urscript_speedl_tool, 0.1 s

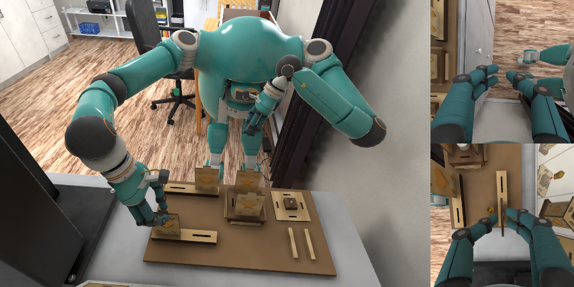R -105 459 265, 36 93 -1, -5 0 -100, 12, tips 0 -15 145, 12 14 147, -12 14 147. L 131 470 594, -38 93 -2, 4 3 100, 12, tips 0 15 146, 12 -14 147, -12 -14 147. Camera 600, 3 68 74, 100 -4 0

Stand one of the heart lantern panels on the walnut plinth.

speedl(in_tool([-0.004, 0.009, 0.019, 0.00, 0.00, 0.00]), a=5) # right
rq_move(230) # right
set_thumb([0.000, 0.000, 0.000]) # right
set_index([0.000, 0.000, 0.000]) # right
set_middle([0.000, 0.000, 0.000]) # right
speedl(in_tool([0.000, 0.000, 0.000, 0.00, 0.00, 0.00]), a=5) # left
rq_move(230) # left
set_thumb([0.000, 0.000, 0.000]) # left
set_index([0.000, 0.000, 0.000]) # left
set_middle([0.000, 0.000, 0.000]) # left
